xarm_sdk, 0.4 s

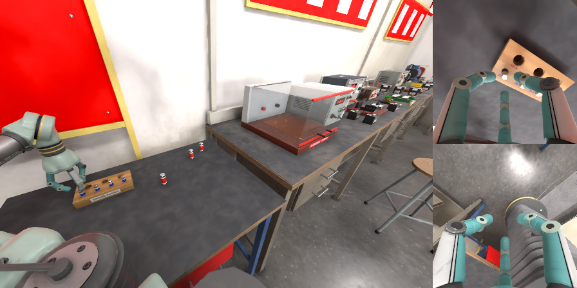R 422 -206 960, 0 -1 -100, -100 3 0, 50, tips 0 -33 146, 29 16 147, -28 17 147. L 75 732 886, 0 0 -100, 74 68 0, 38, tips 0 27 147, 24 -13 146, -23 -14 147. Base. Head 40 30. Camera 101 69 1307, 66 55 -51, 64 -77 0
right.set_servo_cartesian([421.8, -206.0, 959.7, -179.8, -0.3, -91.8])
right.set_gripper_position(297)
right.move_thumb(0.0, -32.7, 146.3)
right.move_index(28.5, 16.4, 146.8)
right.move_middle(-28.4, 16.7, 146.9)
left.set_servo_cartesian([75.3, 732.0, 886.1, -179.9, 0.2, 132.5])
left.set_gripper_position(225)
left.move_thumb(0.0, 26.6, 146.5)
left.move_index(23.5, -13.2, 146.2)
left.move_middle(-23.0, -13.9, 146.9)
base.move(0.0, 0.0, 0.0)
head.move(39.9, 30.0)

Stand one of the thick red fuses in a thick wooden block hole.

right.set_gripper_position(298)
right.move_index(28.3, 16.1, 146.0)
right.move_middle(-29.1, 16.7, 146.1)
left.set_servo_cartesian([95.7, 718.7, 893.3, -179.7, 0.1, 143.7])
left.set_gripper_position(226)
left.move_thumb(0.0, 26.9, 146.6)
left.move_index(23.9, -13.2, 146.5)
left.move_middle(-23.6, -14.2, 146.6)
base.move(-0.1, -0.1, 0.0)
